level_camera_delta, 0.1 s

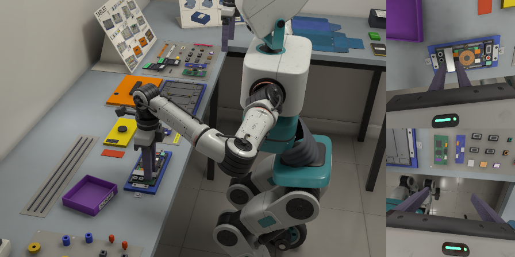R 162 762 1887, 0 100 0, 27 0 96, 128. L -116 869 1116, 0 100 0, 20 0 98, 29. Base. Camera 1726, 1 54 84, 100 -2 0

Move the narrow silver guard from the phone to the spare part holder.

R500500500 L500501500500500499500 B500500500
